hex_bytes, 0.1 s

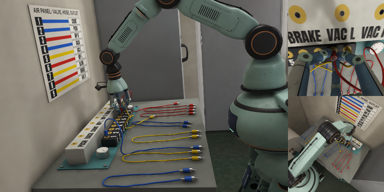R -143 360 1146, 7 99 10, 64 -12 76, 6, tips 0 -18 146, 5 5 145, -6 3 145. Base. Camera 1271, -3 26 96, 99 11 0

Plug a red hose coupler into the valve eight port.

8017F9836800800800D8B800800800800800800800800800800800800
